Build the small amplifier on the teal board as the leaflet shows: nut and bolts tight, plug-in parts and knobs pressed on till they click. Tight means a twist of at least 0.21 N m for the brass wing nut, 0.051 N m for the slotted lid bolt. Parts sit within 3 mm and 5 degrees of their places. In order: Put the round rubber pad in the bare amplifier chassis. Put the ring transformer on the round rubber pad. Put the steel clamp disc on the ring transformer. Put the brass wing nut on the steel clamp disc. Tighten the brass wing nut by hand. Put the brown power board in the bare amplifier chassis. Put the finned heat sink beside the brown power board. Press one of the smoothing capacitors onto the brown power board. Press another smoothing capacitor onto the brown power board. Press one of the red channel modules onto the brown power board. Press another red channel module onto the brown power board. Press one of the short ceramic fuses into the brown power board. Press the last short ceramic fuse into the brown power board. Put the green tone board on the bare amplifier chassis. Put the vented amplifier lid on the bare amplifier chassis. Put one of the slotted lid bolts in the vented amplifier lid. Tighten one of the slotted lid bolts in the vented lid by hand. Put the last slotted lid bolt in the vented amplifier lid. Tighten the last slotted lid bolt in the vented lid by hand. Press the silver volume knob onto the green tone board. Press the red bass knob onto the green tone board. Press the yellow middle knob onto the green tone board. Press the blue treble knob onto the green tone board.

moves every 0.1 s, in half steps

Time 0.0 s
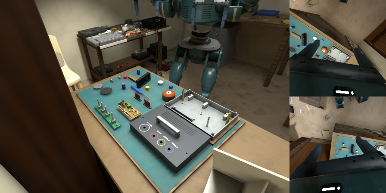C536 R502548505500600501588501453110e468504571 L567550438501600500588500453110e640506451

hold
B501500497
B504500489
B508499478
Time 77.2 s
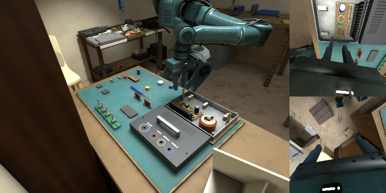C536 R461548565500600501525501403110e485505634 L532599398500600499411500455030e606554413

L427504608502526500500e449482464
L427504606502526500500e433480460
L427502608502526500500
L427502608502526500500
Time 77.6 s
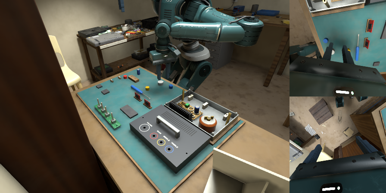C536 R461548565500600501525501403110e485504634 L518600417500600500405500470030e592549405

L427502610502526500500
L427502608502526502500
L427502608502528502500
L427502610502528500500
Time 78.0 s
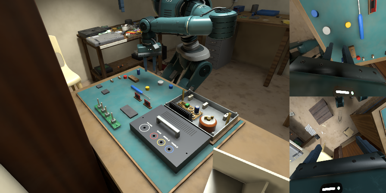C536 R461548565500600501525501403110e485504634 L502600443500600500400500492030e566539398

L427502608502526500500
L429504604502524500500
L441512586502520502500e383482532
L456522563502516502500e413488533
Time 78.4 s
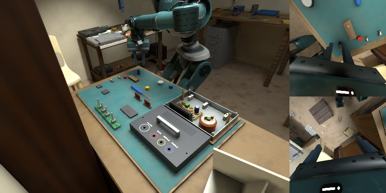C536 R460548565500600501525501403110e485505634 L489602462501600500400501508030e536534403

L475534533e451502521
L488542514e474516511
L496530502
hold
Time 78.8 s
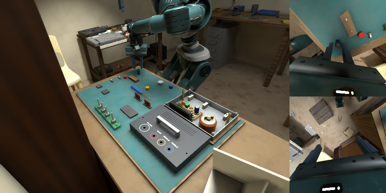C536 R461548565500600501525501403110e485505634 L487609465500600500400500510030e529535406

hold
L500500500
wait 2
L500514500
L500526500
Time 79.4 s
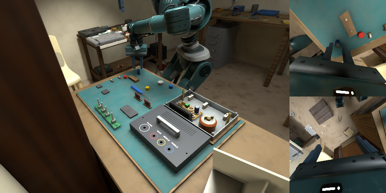C536 R461548565500600501525501403110e485505634 L487609465500600500400500510030e529536406

L500530500
L500524500
L502514500
L500504500
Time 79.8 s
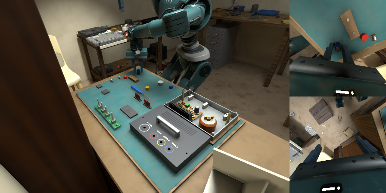C536 R461548565500600501525501403110e485505634 L487615465500600500400500510030e528538406

hold
L500500500500500500478
hold
hold
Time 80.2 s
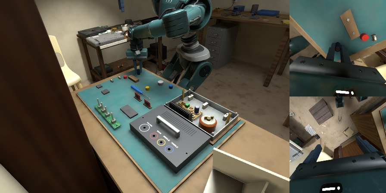C536 R461548565500600501525501403110e485505634 L487615465500600500400500510017e528538406

hold
hold
hold
L500472500
L502442496
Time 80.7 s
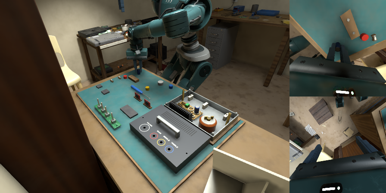C536 R460548565500600501525501403110e485505634 L487613465500600500400500510016e529537406

L517430477500494500500
L534438451498488500500
L552458422500480500500
L565476402500474498500
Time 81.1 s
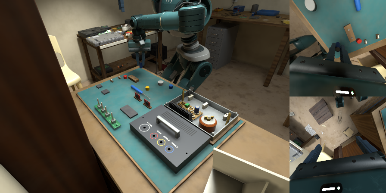C536 R460548565500600501525501403110e485505634 L493600456499600500400499501016e544535401

L571486392500472498500
L571488392498472500500
L573490390498472500500
L573488390498472498500
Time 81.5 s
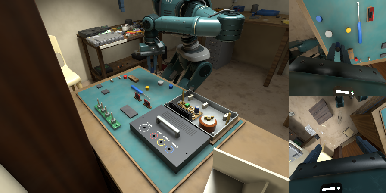C536 R461548565500600501525501403110e485505634 L506597436499600501401499483016e576543400

L573488390498470498500e615542536
L571488390498472498500e595542539
L572488388500472498500e583540541
L573488388498470500500e567530540
